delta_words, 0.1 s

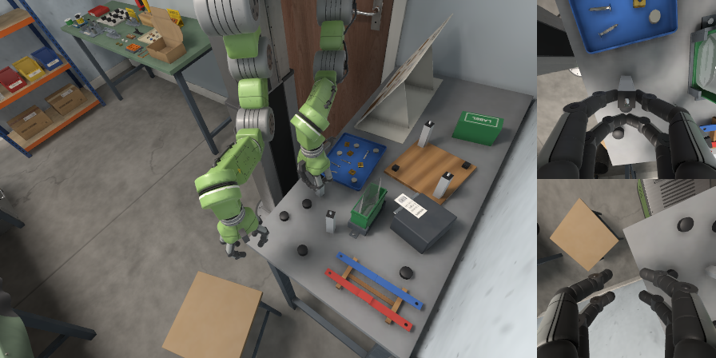R -177 678 318, 0 100 0, 88 0 48, 37, tips 18 -26 147, 18 26 147, -18 26 147, -18 -26 146. L 17 727 531, 0 100 1, 63 0 -78, 16, tips 19 15 146, 18 -16 146, -18 -5 142, -18 5 142. Base. Camera 817, -14 78 61, 98 18 0

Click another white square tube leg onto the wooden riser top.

R right 0t500500500i500500500m500499500r500500500 L right 6 up 14 away 1 ccw 1 close 16t500461470i500553454m500542461r500459461
